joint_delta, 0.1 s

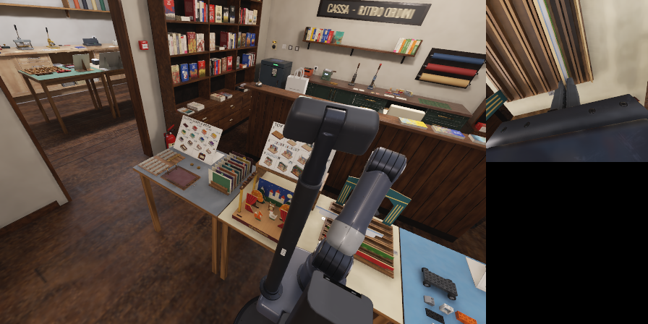R joints 10 37 98 0 45 82, 467 -72 137, 0 0 -100, -100 3 0, 3. Torso joints 582. Base. Camera -453 137 972, 73 36 -58, 49 -87 9

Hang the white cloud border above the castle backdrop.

R435479476504545562497 B500500500
